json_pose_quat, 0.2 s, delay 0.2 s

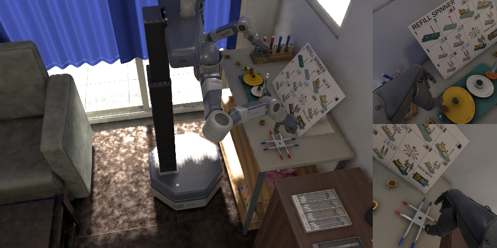R 433 -358 907, 0 -1 -100, 100 1 0, 40, tips 15 9 124, 15 84 126, 7 44 74, -10 41 66, -22 39 59. L 466 130 940, -4 -21 -98, -99 17 0, 24, tips 15 -20 124, 15 -74 125, 6 -44 74, -10 -41 63, -22 -40 58. Base. Camera -152 -1248 2069, 9 65 -75, 99 -15 -2
{"right": {"position": [0.433, -0.358, 0.907], "rotation": [0.002, 0.705, 0.710, -0.002], "gripper": 0.040, "thumb": [0.015, 0.009, 0.124], "index": [0.015, 0.084, 0.126], "middle": [0.007, 0.044, 0.074], "ring": [-0.010, 0.041, 0.066], "little": [-0.022, 0.039, 0.059]}, "left": {"position": [0.466, 0.130, 0.940], "rotation": [0.081, 0.642, -0.759, 0.068], "gripper": 0.024, "thumb": [0.015, -0.020, 0.124], "index": [0.015, -0.074, 0.125], "middle": [0.006, -0.044, 0.074], "ring": [-0.010, -0.041, 0.063], "little": [-0.022, -0.040, 0.058]}, "base": [0.000, 0.000, 0.000]}

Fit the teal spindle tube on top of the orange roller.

{"right": {"position": [0.433, -0.358, 0.908], "thumb": [0.015, 0.010, 0.124], "ring": [-0.010, 0.040, 0.065], "little": [-0.021, 0.039, 0.059]}, "left": {"position": [0.491, 0.216, 0.969], "rotation": [0.138, 0.635, -0.751, 0.114], "thumb": [0.016, -0.020, 0.124], "middle": [0.006, -0.044, 0.073], "ring": [-0.010, -0.041, 0.066], "little": [-0.022, -0.040, 0.059]}}
